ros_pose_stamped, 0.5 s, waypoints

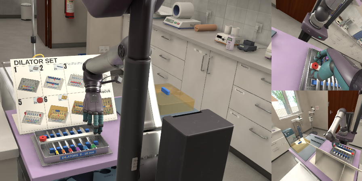R 450 10 59, 0 0 -100, -95 30 0, 34, tips 15 22 124, 23 71 126, 7 71 125, -10 40 66, -21 39 59. Base. Camera -612 480 679, 80 -47 -36, -48 -87 8
pose: {position: {x: 0.4504, y: 0.0103, z: 0.0592}, orientation: {x: -0.590, y: 0.808, z: 0.001, w: 0.001}}
gripper: {position: 0.0339}
thumb: {thumb_x: 0.0153, thumb_y: 0.0223, thumb_z: 0.1244}
index: {index_x: 0.0235, index_y: 0.0709, index_z: 0.1255}
middle: {middle_x: 0.0067, middle_y: 0.0714, middle_z: 0.1249}
ring: {ring_x: -0.0100, ring_y: 0.0400, ring_z: 0.0660}
little: {little_x: -0.0211, little_y: 0.0389, little_z: 0.0594}
base: {forward: 0.0000, left: 0.0000, turn_left: 0.000}

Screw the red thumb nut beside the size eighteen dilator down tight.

pose: {position: {x: 0.4498, y: 0.0093, z: 0.0600}, orientation: {x: -0.590, y: 0.807, z: -0.001, w: 0.001}}
gripper: {position: 0.0251}
thumb: {thumb_x: 0.0153, thumb_y: 0.0273, thumb_z: 0.1244}
index: {index_x: 0.0235, index_y: 0.0658, index_z: 0.1255}
middle: {middle_x: 0.0067, middle_y: 0.0674, middle_z: 0.1249}
ring: {ring_x: -0.0101, ring_y: 0.0399, ring_z: 0.0660}
little: {little_x: -0.0214, little_y: 0.0396, little_z: 0.0587}
base: {forward: 0.0001, left: -0.0007, turn_left: 0.000}
